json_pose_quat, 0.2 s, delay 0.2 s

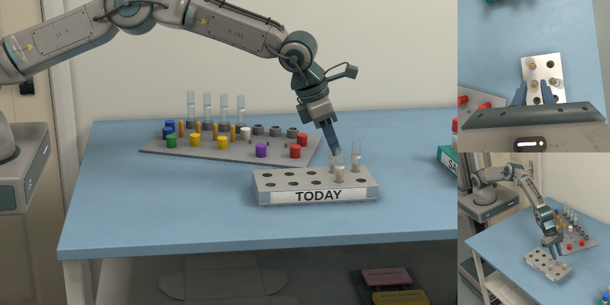R 824 -92 947, 37 -1 -93, -4 -100 -1, 28. Base. Camera 501 -1449 1492, 7 92 -38, 100 -8 -1
{"arm": {"position": [0.824, -0.092, 0.947], "rotation": [0.001, -0.982, 0.020, -0.190], "gripper": 0.028}, "base": [0.000, 0.000, 0.000]}

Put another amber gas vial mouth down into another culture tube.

{"arm": {"position": [0.824, -0.092, 0.953], "gripper": 0.032}}
